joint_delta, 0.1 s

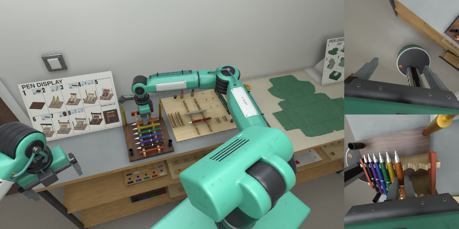R joints 96 30 -100 85 104 -85 -15, 628 -132 107, -14 6 -99, 92 -36 -15, 13. L joints 122 62 -90 121 -62 105 -116, 426 283 330, 0 0 -100, 0 -100 0, 110. Torso joints 586. Camera 45 200 915, 50 -44 -75, -63 -78 4

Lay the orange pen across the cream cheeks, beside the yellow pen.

R500500500499500500499496
